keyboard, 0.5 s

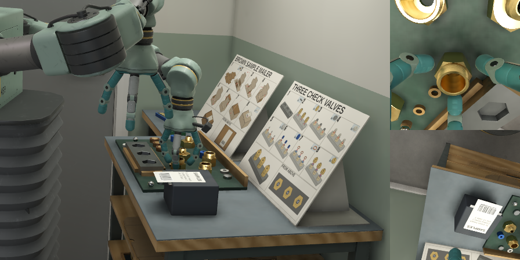R -104 316 1316, 0 100 0, 0 0 100, 142, tips 0 -82 147, 71 41 147, -71 41 147. L -7 532 1707, 0 100 0, -15 0 -99, 50, tips 0 33 146, 29 -17 146, -29 -17 146. Base. Camera 572, 2 25 97, 100 -7 0

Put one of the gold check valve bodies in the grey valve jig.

L> x8 thumb 0 -4 0 index -4 2 0 middle 4 2 0
